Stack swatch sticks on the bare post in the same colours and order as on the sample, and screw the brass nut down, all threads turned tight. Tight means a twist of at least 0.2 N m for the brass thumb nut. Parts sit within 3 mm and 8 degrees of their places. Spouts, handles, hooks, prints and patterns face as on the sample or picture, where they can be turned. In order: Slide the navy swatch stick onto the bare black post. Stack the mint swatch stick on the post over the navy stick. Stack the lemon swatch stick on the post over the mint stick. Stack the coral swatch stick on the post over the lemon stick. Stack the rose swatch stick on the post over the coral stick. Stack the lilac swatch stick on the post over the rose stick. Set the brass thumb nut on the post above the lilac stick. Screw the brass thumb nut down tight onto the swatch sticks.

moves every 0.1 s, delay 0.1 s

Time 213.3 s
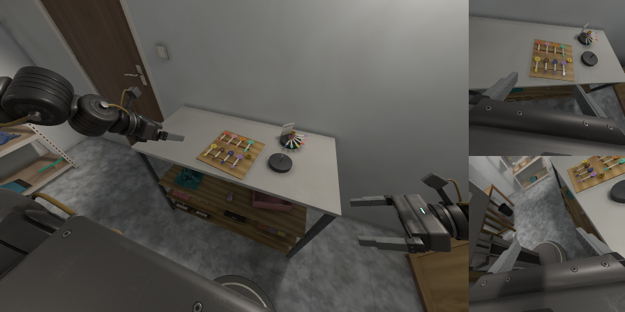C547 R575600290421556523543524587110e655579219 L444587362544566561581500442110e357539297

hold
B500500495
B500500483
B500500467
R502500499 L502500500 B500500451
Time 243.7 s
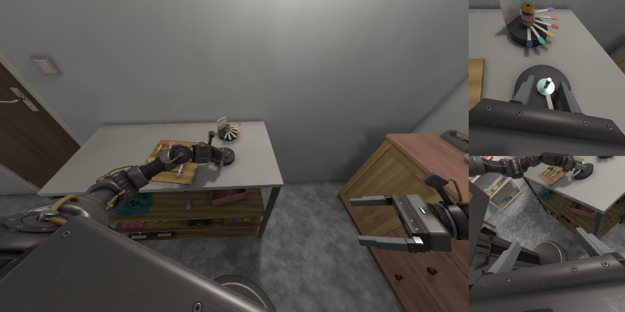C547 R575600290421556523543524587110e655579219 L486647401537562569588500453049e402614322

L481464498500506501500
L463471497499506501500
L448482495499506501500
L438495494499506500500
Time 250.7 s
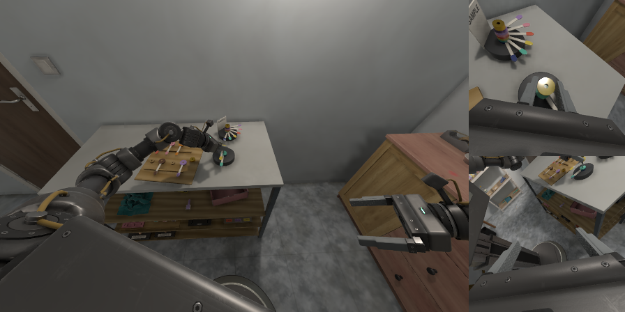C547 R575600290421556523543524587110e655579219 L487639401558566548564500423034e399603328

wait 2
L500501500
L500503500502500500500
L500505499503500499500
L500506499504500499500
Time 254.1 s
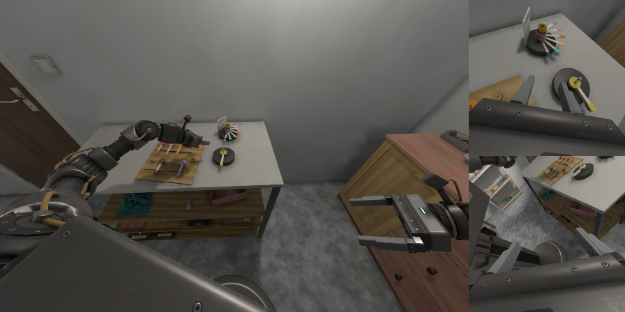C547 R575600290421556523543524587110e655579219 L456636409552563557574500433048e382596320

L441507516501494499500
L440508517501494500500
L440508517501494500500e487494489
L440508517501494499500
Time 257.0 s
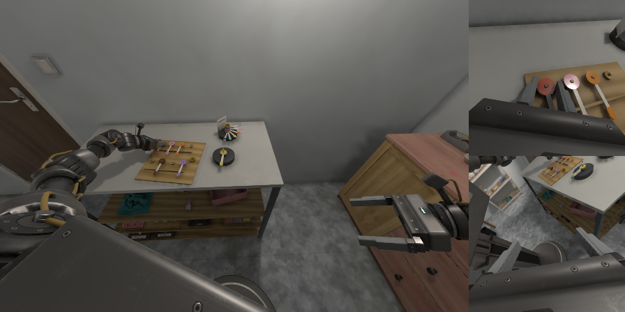C547 R575600290421556523543524587110e655579219 L394655427538560570588500452035e379593319

hold
L500500500500500500496
hold
L500500500500500500496
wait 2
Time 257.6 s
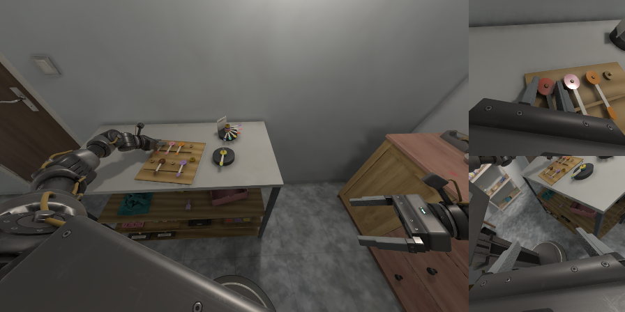C547 R575600290421556523543524587110e655579219 L394655427538560570588500452032e380593319

L500492500
L501483499
L507470497
L516464495
L531464491
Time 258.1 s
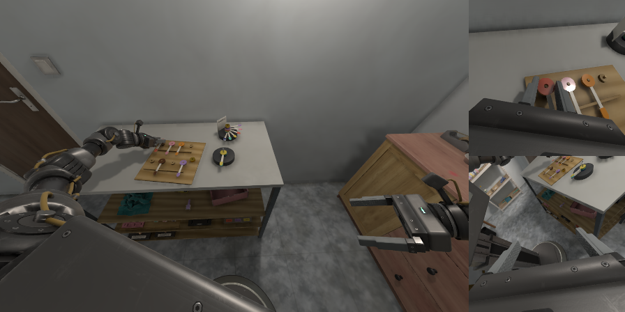C547 R575600290421556523543524587110e655579219 L396647426538560571588500452032e375590316

L543472487500500500500e489499487
L552480485e494504490
L555486485
L556492484
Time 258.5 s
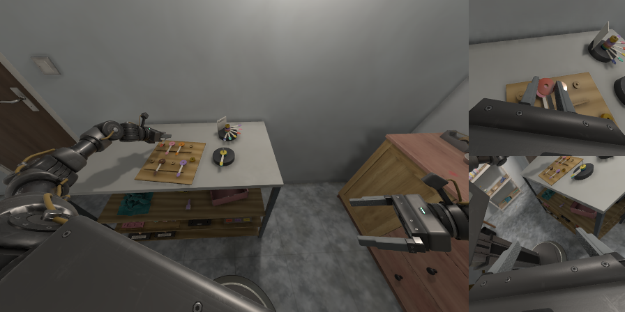C547 R575600290421556523542524587110e655579219 L412637422538560571588500453032e372590312

L558495484
L558498483
L558498484
L557498484
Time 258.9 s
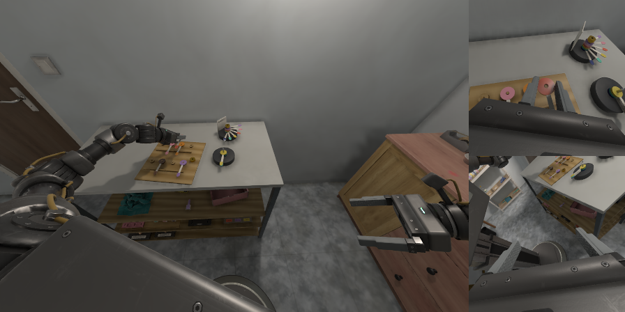C547 R575600290421556523543524587110e655579219 L435635415538560571588500453032e376595314

L557498484
L557499483
L556499483
L555500484
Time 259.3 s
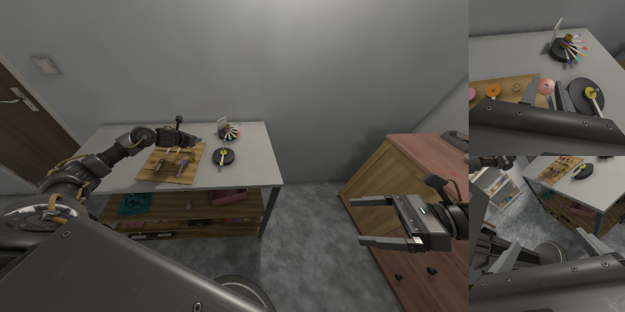C547 R575600290421556523543524587110e655579219 L457635409538560571588500453032e385602318

L554500485
L550502486
L543503488e531518508
L533505490
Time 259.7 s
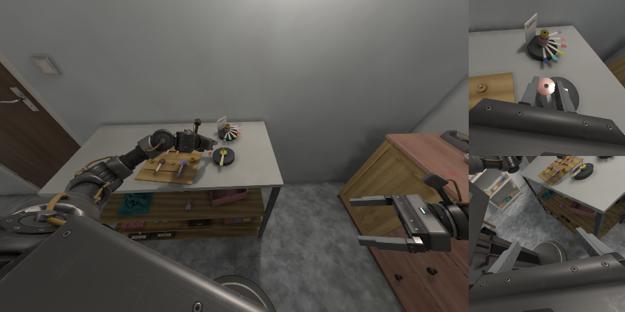C547 R575600290421556523543524587110e655579219 L477635403538560571588500453032e397608323

L525508492500499500500
L514509496
L505509498
L500506500
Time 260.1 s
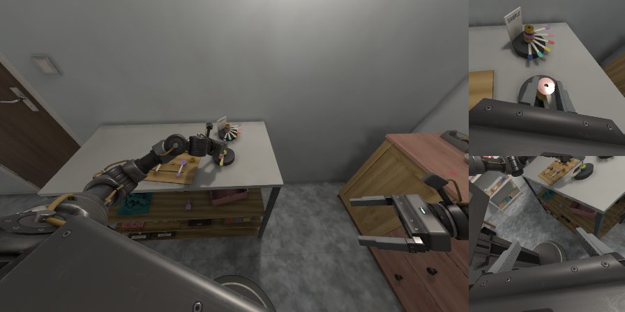C547 R575600290421556523543524587110e655579219 L486638401537560571589500454032e402612323

hold
hold
hold
L500501500
L500503500502500499500
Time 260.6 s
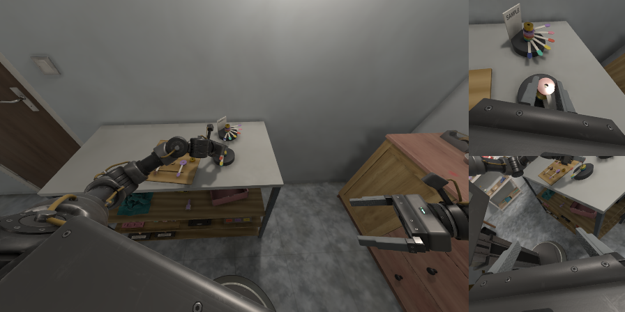C547 R575600290421556523543524587110e655579219 L486639401537560571588500453032e402613323

L500505500503500499500
L500505499504500500500
L499504499504500500500
L500506499504500500500
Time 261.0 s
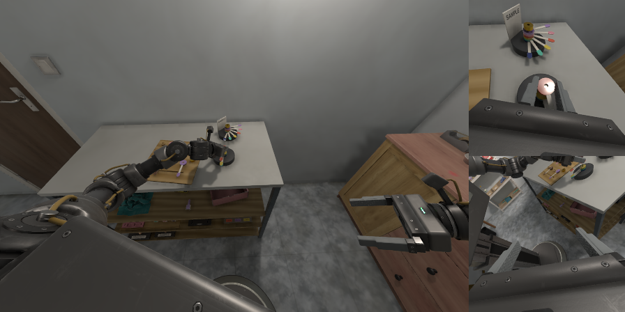C547 R575600290421556523543524587110e655579219 L486641401538557573589501453032e401614320

L500506499503500499500
L500506500502500499500
L499506499
L500506500
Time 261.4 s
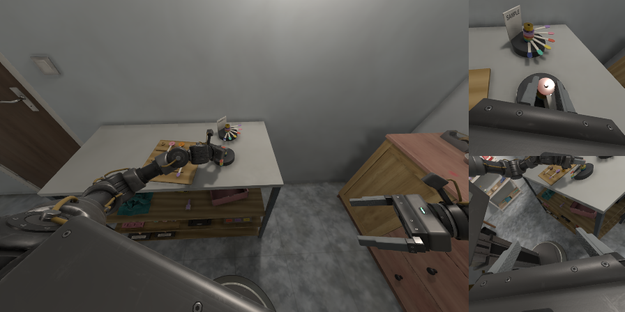C547 R575600290421556523543524587110e655579219 L486643401538554575589502454032e400616318

L500505500499500500500
L500505500498500501500
L500506500498500501500
L500506500497500500500
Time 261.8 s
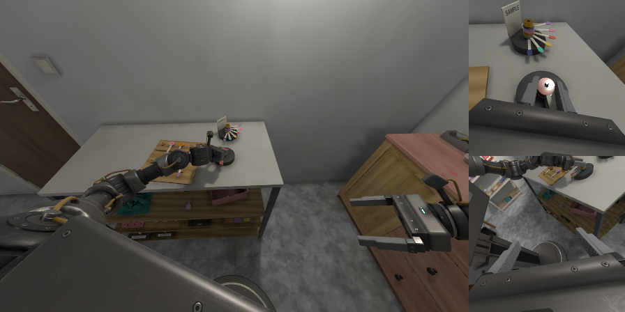C547 R575600290421556523543524587110e655579219 L486645401538555574588502453032e400616318

L500505500498500500517
hold
hold
L500500500
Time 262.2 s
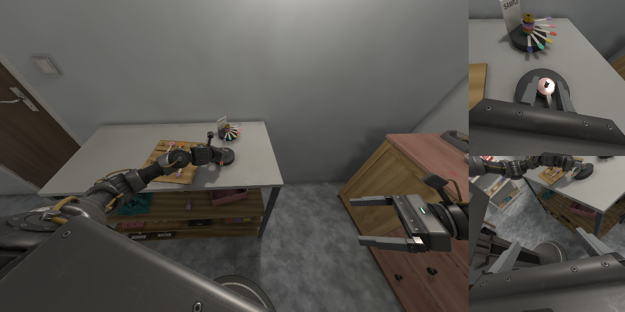C547 R575600290421556523543524587110e655579219 L486647401538557573589501453042e401616319

hold
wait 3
L500491500
L499482500
L492470502499500500500
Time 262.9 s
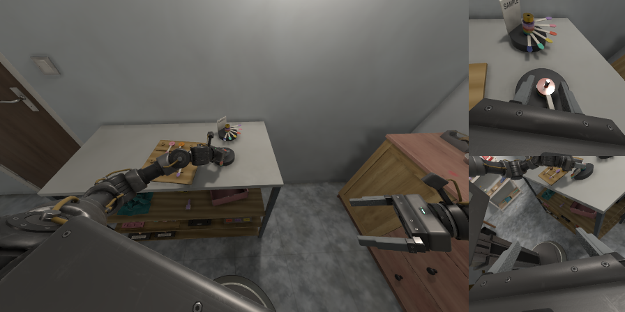C547 R575600290421556523543524587110e655579219 L486645401538557573589501453049e401615320

L483466505
L466471511
L452485515499500500500
L442498518
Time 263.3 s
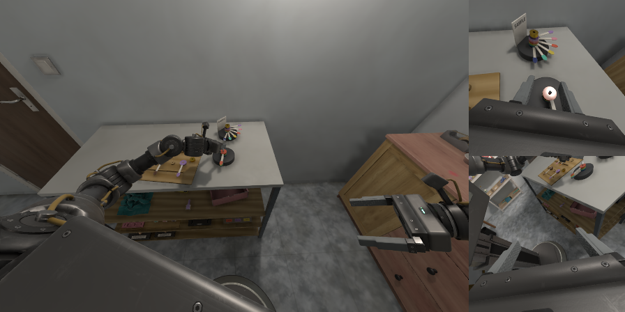C547 R575600290420556523542524587110e655579219 L477634403538557573589501454049e393607321

L440505518499500500500
L441508518
L442509518499500501500e475486486
L442510518
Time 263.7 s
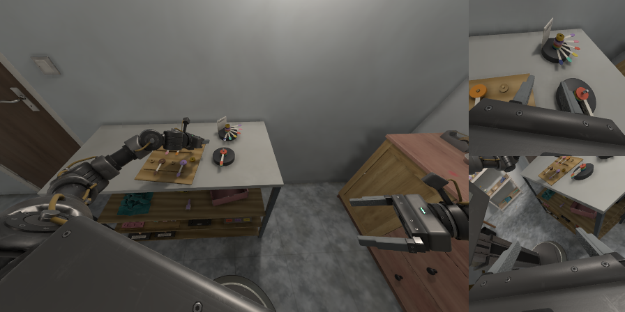C547 R575600290421556523543524587110e655579219 L454636410538558572588500453049e381600316

L442511517499500500500
L442512517499500500500
L442512518
L444513517
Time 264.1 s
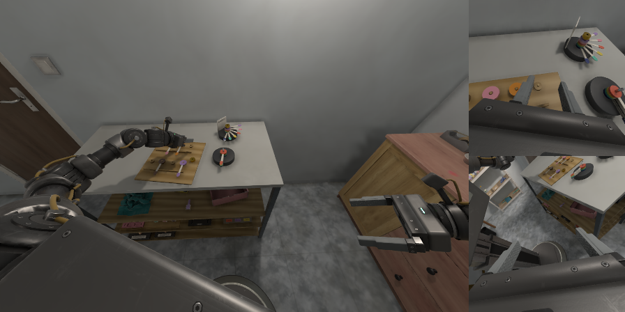C547 R575600290421556523543524587110e655579219 L432640417538559571588500453049e375595313

L449514516499500500500
L457515513
L465515510
L478514506
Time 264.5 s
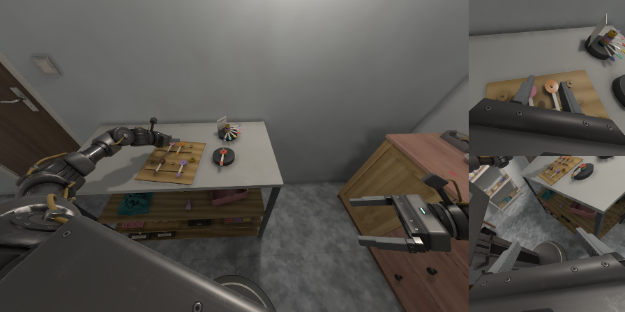C547 R575600290421556523543524587110e655579219 L412646423538560570588499453049e375593314

L488511504
L496507502500500501500
hold
hold
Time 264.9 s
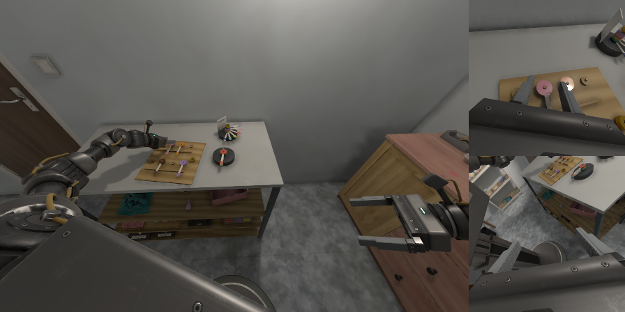C547 R575600290421556523543524587110e655579219 L408650424538560570588500453049e376594315

L500500499
hold
L500503501500500500496
L501509503
L502513503500500500496
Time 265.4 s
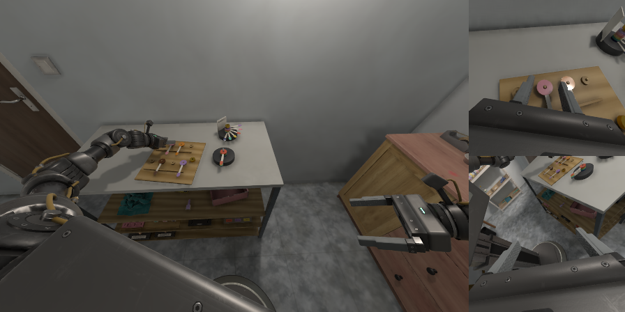C547 R575600290421556523543524587110e655579219 L408650425538560570588500453045e377595315

L502513502
L501509501
hold
hold
